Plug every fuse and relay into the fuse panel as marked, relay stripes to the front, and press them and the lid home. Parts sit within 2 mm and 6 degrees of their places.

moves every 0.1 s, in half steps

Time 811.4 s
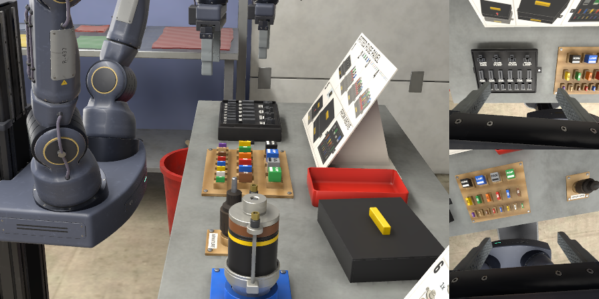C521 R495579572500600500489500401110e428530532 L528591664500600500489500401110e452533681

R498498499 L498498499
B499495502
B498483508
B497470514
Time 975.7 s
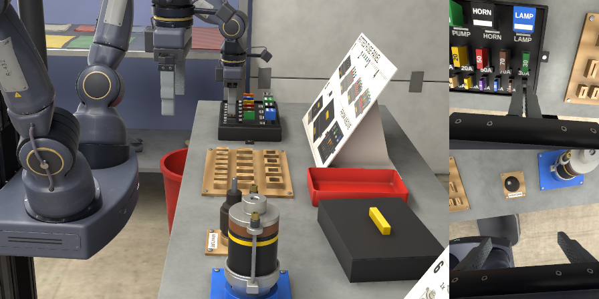C521 R481578507500600500493500400110e404532514 L508630659500600500498500400004e442532672

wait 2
L497498501
hold
L497502501
L498506499
L498508499
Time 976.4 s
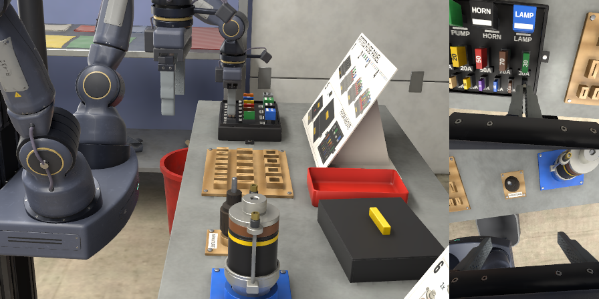C521 R481578507500600500493500400110e404532514 L508631659500600500498500400004e442532672

L497510501
L497512501
L497516501
L497516501
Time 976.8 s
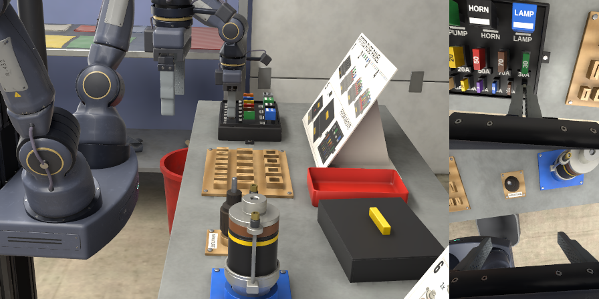C521 R481578507500600500493500400110e404532514 L508633659500600500498500400004e443533672

L497516501
hold
hold
L497502501
L497498501
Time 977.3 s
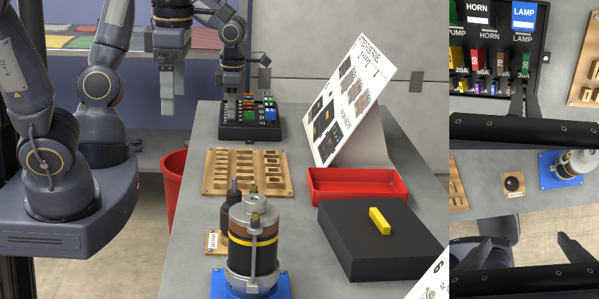C521 R481579507500600500493500400110e404532514 L508634659500600500498500400004e443533672

L497496501
hold
hold
L497496501500500500512
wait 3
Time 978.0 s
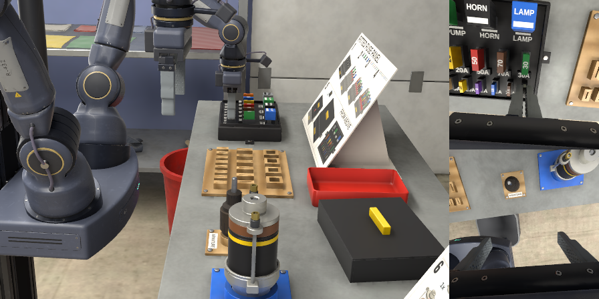C521 R481578507500600500493500400110e404532514 L508634659500600500498500400009e443533672

hold
L498498499
L498488499
L498468499
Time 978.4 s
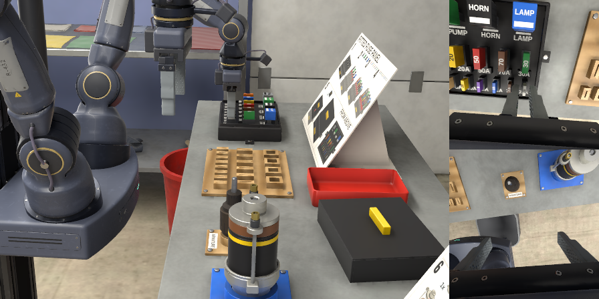C521 R481578507500600500493500400110e404532514 L508632659500600500498500400016e443533672

L498452499
L498448499
L498460499
L497480501
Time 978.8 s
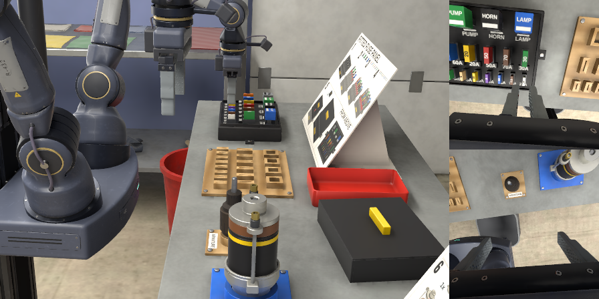C521 R481578507500600500493500400110e404532514 L508623659500600500498500400016e438532672

hold
hold
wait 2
B500499500
B502494497
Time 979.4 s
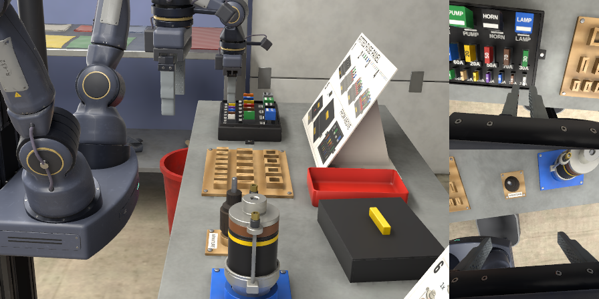C521 R481578507500600500493500400110e404532514 L508623659500600500498500400016e438532672

L498498499 B506484493
B510472488
B513460484
B515452480
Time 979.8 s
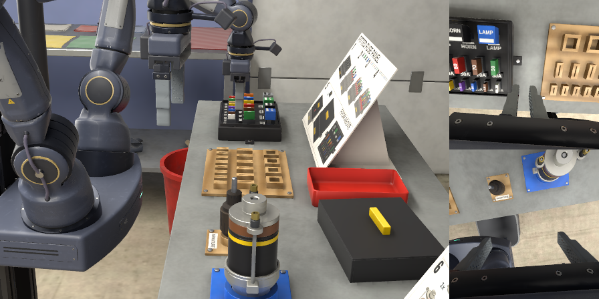C521 R481578490500600500489500401110e404532503 L514622641500600500494500400016e443532660

B517445477
B519441475
B520437473
B520436473
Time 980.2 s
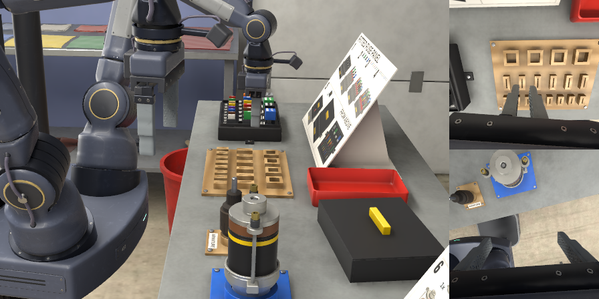C521 R479578459500600500482500402110e403532478 L523623607500600500487500401016e453532632

B519439474
B517445477
B514454480
B512462484
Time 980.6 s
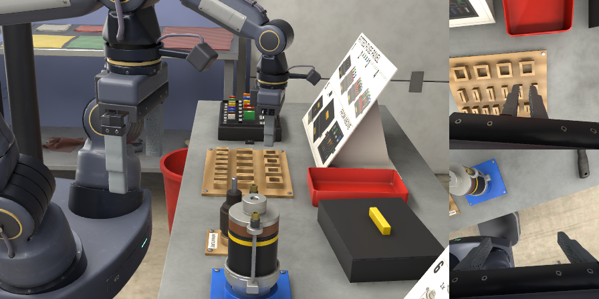C521 R475579434500600500476500403110e400532455 L528622579500600500481500402016e461532605

B509472488
B506484493
hold
hold
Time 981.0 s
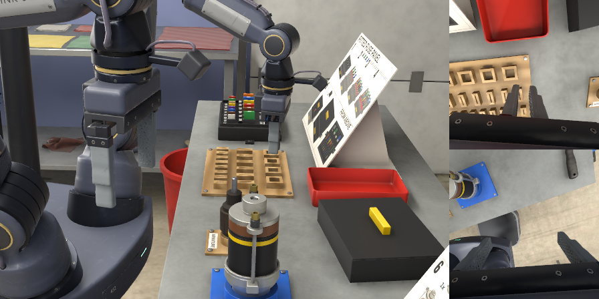C521 R473578424500600500473500404110e399532447 L529622568500600500479500402016e463532595

hold
hold
hold
hold
hold
